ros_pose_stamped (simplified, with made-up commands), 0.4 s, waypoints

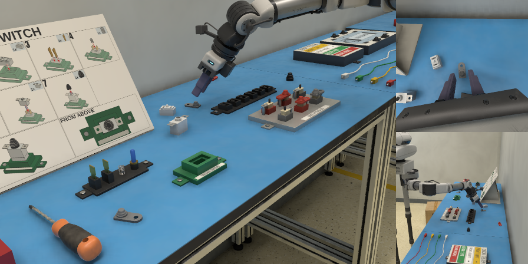R 810 63 50, 51 20 -83, 34 -94 -1, 30. Base. Camera 76 815 379, 65 -65 -40, -72 -69 -6
pose: {position: {x: 0.8097, y: 0.0631, z: 0.0500}, orientation: {x: -0.943, y: -0.164, z: -0.282, w: 0.057}}
gripper: {position: 0.0296}
base: {forward: 0.0000, left: 0.0000, turn_left: 0.000}

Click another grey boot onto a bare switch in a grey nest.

pose: {position: {x: 0.8212, y: 0.0691, z: 0.0295}, orientation: {x: -0.949, y: -0.125, z: -0.285, w: 0.045}}
base: {forward: -0.0002, left: 0.0000, turn_left: 0.000}
